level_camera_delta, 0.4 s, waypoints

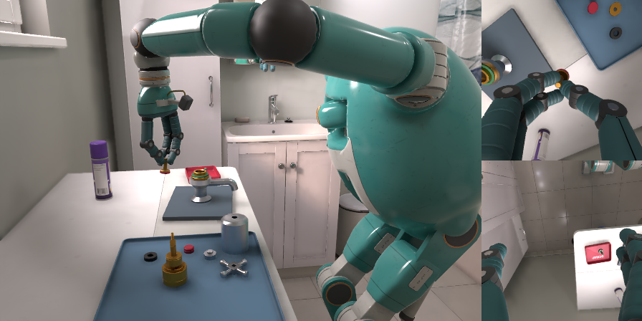R 81 45 1286, 0 100 0, 9 0 -100, 126, tips 0 -75 146, 12 74 147, -12 74 147. L -163 208 755, 3 100 3, -53 4 -85, 0, tips 0 6 145, 12 -10 147, -12 -4 144. Base. Camera 374, 0 28 96, 100 0 0

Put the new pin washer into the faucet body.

R500500500 L541511608501495498500t500492496i500510496m500501500
